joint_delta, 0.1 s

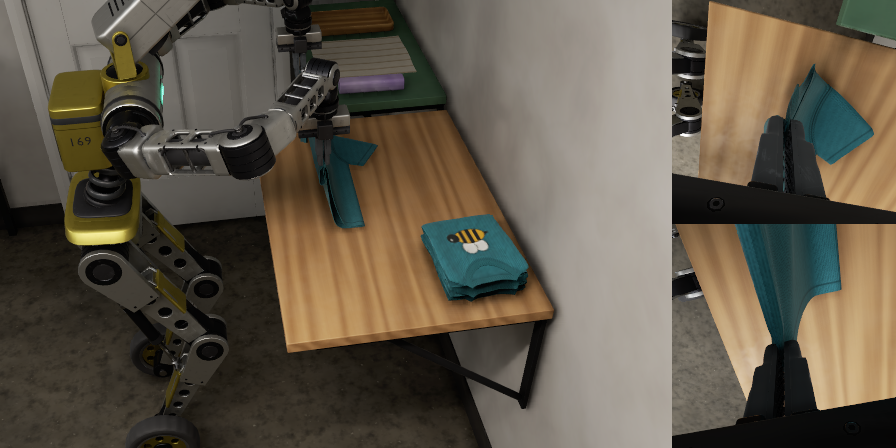R joints 111 39 -99 97 -73 92 -33, 450 -163 204, 0 0 -100, 100 0 0, 3. L joints 103 50 -89 98 100 -100 -41, 451 239 204, 0 0 -100, 100 0 0, 4. Torso joints 377. Base. Camera 241 -1584 1186, 13 76 -63, 99 -17 0

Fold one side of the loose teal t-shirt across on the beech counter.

R528506517512528531512501 L541507499514535474514499
